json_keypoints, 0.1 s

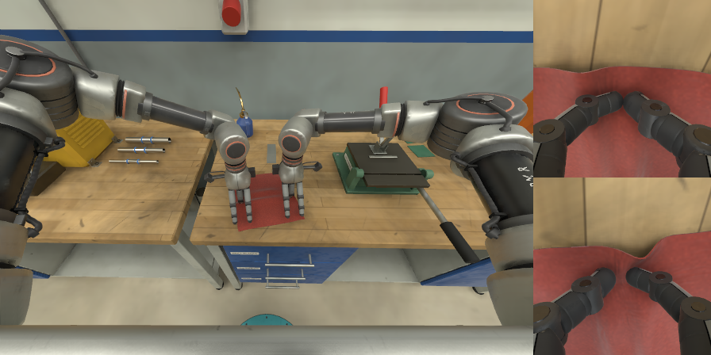R 517 -74 19, 1 0 -100, -99 -14 -1, 7, tips 0 -14 146, 23 102 129, 0 11 147, -23 102 129. L 494 88 16, 0 0 -100, 99 13 0, 0, tips 0 10 143, 23 -96 134, 0 -7 145, -23 -97 134. Base. Head 0 48. Camera 127 0 522, 67 0 -74, 0 -100 0
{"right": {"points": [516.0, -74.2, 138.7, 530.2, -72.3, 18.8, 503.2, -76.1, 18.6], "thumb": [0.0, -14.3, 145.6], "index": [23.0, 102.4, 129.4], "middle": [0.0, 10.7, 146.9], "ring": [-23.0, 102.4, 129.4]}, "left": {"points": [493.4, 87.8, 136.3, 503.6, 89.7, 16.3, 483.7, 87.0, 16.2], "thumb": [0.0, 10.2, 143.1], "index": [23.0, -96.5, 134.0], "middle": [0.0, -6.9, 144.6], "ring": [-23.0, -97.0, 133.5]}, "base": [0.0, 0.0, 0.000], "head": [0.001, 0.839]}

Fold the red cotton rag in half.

{"right": {"points": [517.0, -74.5, 135.0, 528.0, -73.2, 15.1, 507.3, -76.1, 15.0], "thumb": [0.0, -10.3, 143.6], "index": [23.0, 102.6, 129.3], "middle": [0.0, 6.7, 144.9], "ring": [-23.0, 102.6, 129.3]}, "left": {"points": [494.7, 87.9, 134.8, 504.6, 89.8, 14.8, 484.8, 87.1, 14.8], "thumb": [0.0, 9.2, 145.1], "index": [23.0, -102.6, 128.9], "middle": [0.0, -5.8, 146.6], "ring": [-23.0, -102.4, 128.6]}, "base": [-0.1, -0.2, 0.000], "head": [-0.001, 0.839]}
